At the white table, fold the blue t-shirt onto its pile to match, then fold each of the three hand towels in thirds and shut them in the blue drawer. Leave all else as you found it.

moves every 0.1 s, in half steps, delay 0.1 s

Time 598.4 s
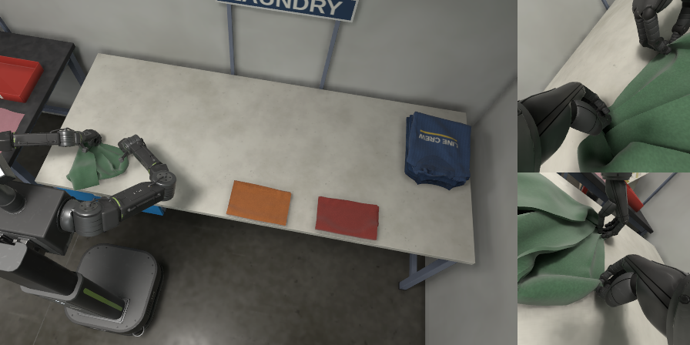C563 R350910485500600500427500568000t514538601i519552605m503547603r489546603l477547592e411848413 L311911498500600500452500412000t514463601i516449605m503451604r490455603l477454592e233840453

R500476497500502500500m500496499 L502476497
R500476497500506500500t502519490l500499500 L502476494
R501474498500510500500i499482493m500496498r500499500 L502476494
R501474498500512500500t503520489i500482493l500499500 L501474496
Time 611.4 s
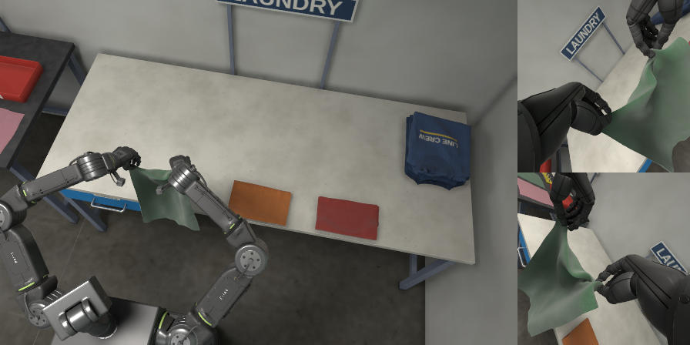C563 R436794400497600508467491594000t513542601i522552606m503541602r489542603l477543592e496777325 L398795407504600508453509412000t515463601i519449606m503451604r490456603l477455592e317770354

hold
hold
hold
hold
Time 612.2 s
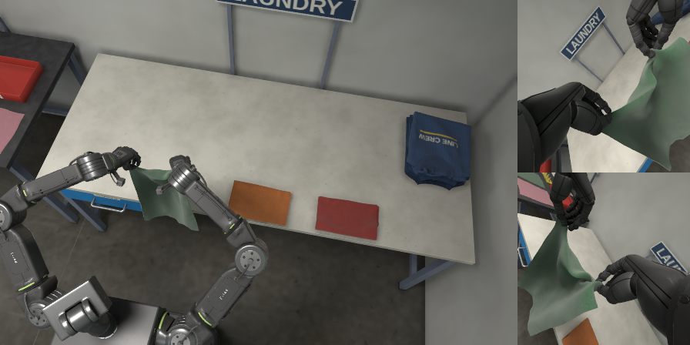C563 R436794400497600508467491594000t513542601i522552606m503541602r489542603l477543592e496777325 L398795407504600508453509412000t515463601i519449606m503451604r490456603l477455592e317770354

hold
hold
hold
hold
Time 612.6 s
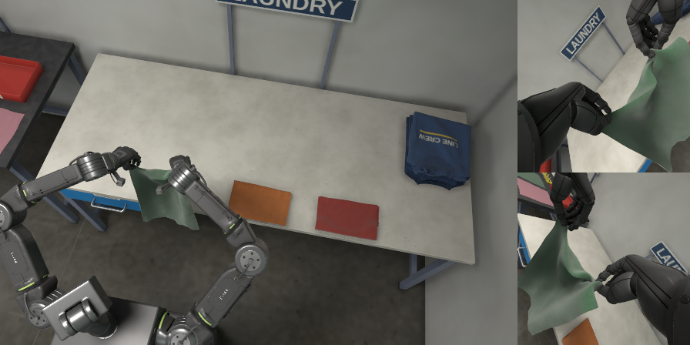C563 R436794400497600508467491594000t513542601i522552606m503541602r489542603l477543592e496777325 L398795407504600508453509412000t515463601i519449606m503451604r490456603l477455592e317770354

hold
hold
hold
hold
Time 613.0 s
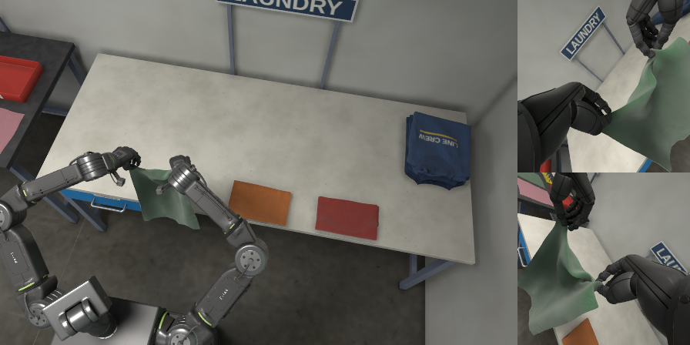C563 R436794400497600508467491594000t513542601i522552606m503541602r489542603l477543592e496777325 L398795407504600508453509412000t515463601i519449606m503451604r490456603l477455592e317770354

hold
hold
hold
hold
R501518496 L501522496
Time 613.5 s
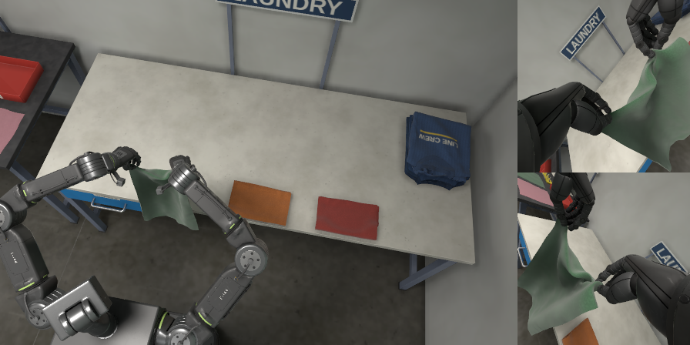C563 R436794400497600508467491594000t513542601i522552606m503541602r489542603l477543592e496777325 L398795407504600508453509412000t515463601i519449606m503451604r490456603l477455592e317770354

R502538497 L502546497500498500500
R505554496 L502566497
R507560498 L503572500
R505562496 L504572498500498500500
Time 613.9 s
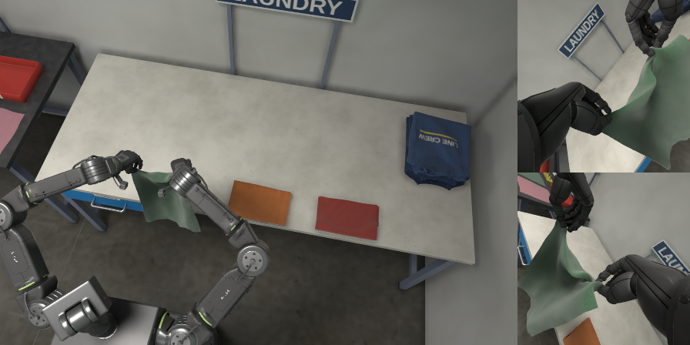C563 R436800400497600508467491594000t513542601i522552606m503541602r489542603l477543592e498779325 L398802407504600508453509412000t515463601i519449606m503451604r490456603l477455592e316772355

R504562495 L502574497e496522512
R504562495 L504574495500498500500e497520510
R505562496 L502574494500498500500
R505562496 L502574497
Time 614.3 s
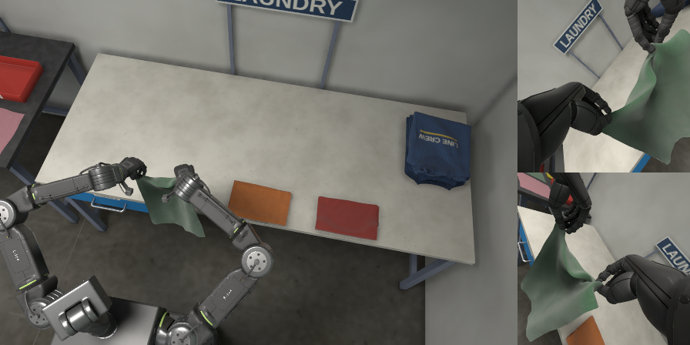C563 R437810400497600508467491594000t513542601i522552606m503541602r489542603l477543592e501784324 L399814407504600508454509411000t515463601i519449606m503451604r490456603l477455592e315776357

R505562496e510522500 L502574497500498500500
R505562496 L504576498500498500500
R504562498 L502574497
R505562496 L502574497501498498500
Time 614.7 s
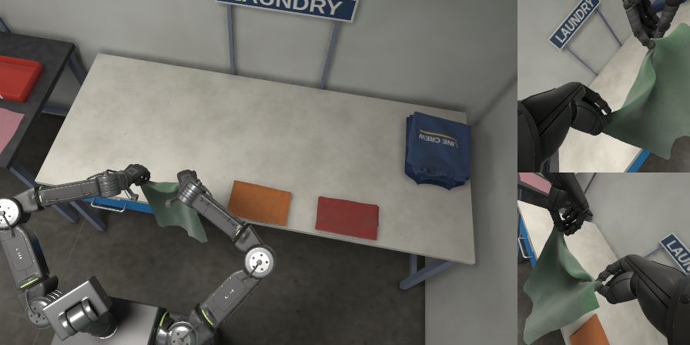C563 R438821400497600508467491594000t513542601i522552606m503541602r489542603l477543592e503788324 L399826407503600508455508411000t515463601i519449606m503451604r490456603l477455592e315780359

R505562496 L502574497498496499500e506528515
R505562496 L502574497e509528514
R504562495 L504574498e511528516
R502562497500502500500 L504574498500498500500e511530516
